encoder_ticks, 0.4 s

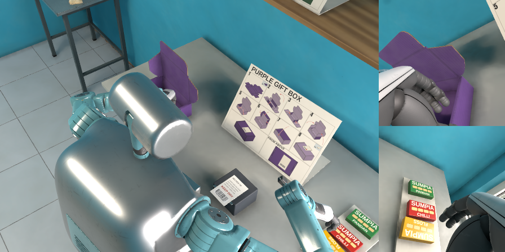R joints 61 77 -63 138 42 -97 100, 400 -365 967, 0 0 -100, 73 -68 0, 78, tips 15 0 124, 22 93 125, 4 93 125. L joints 33 54 -34 140 20 -110 78, 424 305 964, 10 6 -99, -84 -53 -11, 30, tips 15 -24 125, 21 -69 126, 4 -70 125. Torso joints 313. Base. Camera -286 -540 2091, 47 48 -74, 71 -70 -1
2744,2924,1326,3615,2530,942,3181,78,15,0,124,22,93,125,4,93,125,2428,2662,1661,3637,2275,800,2941,30,15,-24,125,21,-69,126,4,-70,125,313,0,0,2048

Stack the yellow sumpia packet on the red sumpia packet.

2682,2967,1292,3511,2468,1180,3048,72,15,4,124,21,88,125,4,91,125,2427,2662,1661,3637,2274,800,2941,30,15,-24,124,21,-70,126,5,-70,125,313,0,0,2048
